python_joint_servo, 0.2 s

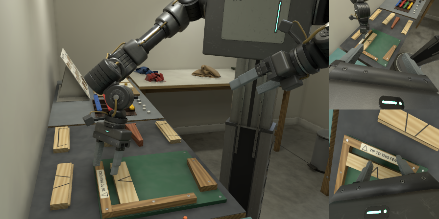R joints 44 29 -45 78 -79 -53 -58, 593 -279 934, 30 -5 -95, -17 -99 -1, 66. L joints 75 41 -72 106 -57 25 -137, 479 80 1206, -18 -80 -58, -90 37 -22, 110. Torso joints 924. Base. Camera 1166 205 1361, -84 -43 -32, -47 88 4
right.servo_j([0.777, 0.503, -0.785, 1.364, -1.372, -0.919, -1.019])
right.gripper.move(0.066)
left.servo_j([1.311, 0.716, -1.250, 1.851, -0.988, 0.435, -2.399])
left.gripper.move(0.110)
torso.move(0.924)
base.move(0.000, 0.000, 0.000)

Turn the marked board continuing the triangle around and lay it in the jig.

right.servo_j([0.878, 0.477, -0.894, 1.232, -1.421, -0.887, -0.679])
left.servo_j([1.310, 0.716, -1.250, 1.850, -0.987, 0.436, -2.401])
base.move(0.000, 0.000, 0.001)
